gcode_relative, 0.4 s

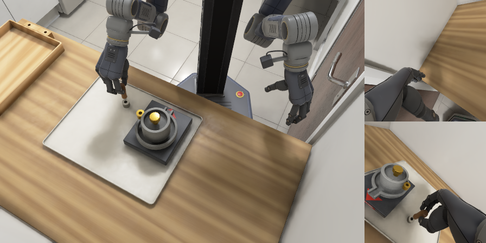R 427 -347 110, 0 0 -100, 94 -34 0, 13, tips 16 31 124, 24 60 125, 6 59 125, -10 40 61, -21 40 55. L 488 121 113, -16 -18 -97, -82 -52 23, 96, tips 15 11 123, 21 -104 125, 4 -104 126, -13 -105 122, -28 -103 103. Base. Camera 965 -160 834, -50 0 -87, -1 100 1

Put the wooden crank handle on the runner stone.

T1 G91 G1 X37.7 Y26.9 Z64.9 A0.0 B0.0 C1.2 S0.0
T1 M100 (ring) 0.1 0.4 -3.0
T1 M100 (little) -0.6 0.0 -2.4
